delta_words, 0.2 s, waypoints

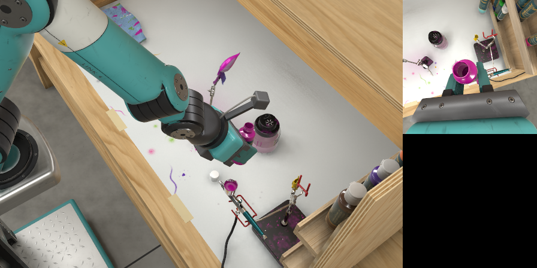R 86 730 456, 58 80 16, 44 -14 -89, 28. Camera 1009, 1 83 55, 100 -1 0

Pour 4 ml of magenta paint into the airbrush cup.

R right 49 down 25 away 77 tipaway 6 ccw 7 tipright 1 close 1
